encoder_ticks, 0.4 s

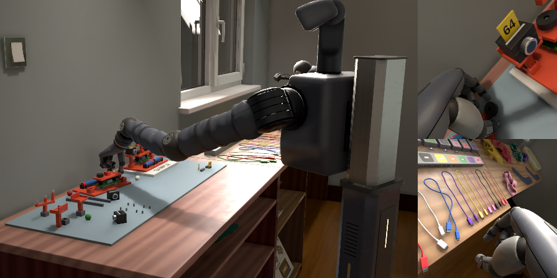R joints 64 66 -45 93 47 -92 49, 572 -498 211, -4 -8 -100, 81 -59 1, 13, tips 15 27 124, 15 66 126, 7 44 74, -10 40 66, -22 39 60. L joints 62 17 -35 41 25 -59 21, 774 282 23, 0 0 -100, -98 -17 0, 18, tips 15 -24 124, 15 -70 125, 6 -43 74, -10 -40 66, -21 -39 60. Torso joints 608. Base. Camera -815 1218 551, 73 -65 -21, -66 -75 2
2778,2798,1533,3108,2579,1005,2601,13,15,27,124,15,66,126,7,44,74,-10,40,66,-22,39,60,2749,2237,1654,2509,2334,1378,2286,18,15,-24,124,15,-70,125,6,-43,74,-10,-40,66,-21,-39,60,608,0,0,2048

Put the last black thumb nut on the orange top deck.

2778,2799,1533,3108,2579,1005,2601,12,15,27,124,15,66,126,6,44,74,-10,40,66,-21,39,60,2748,2237,1654,2509,2334,1377,2286,9,15,-30,124,15,-63,125,6,-43,74,-10,-41,65,-21,-39,60,608,0,0,2048
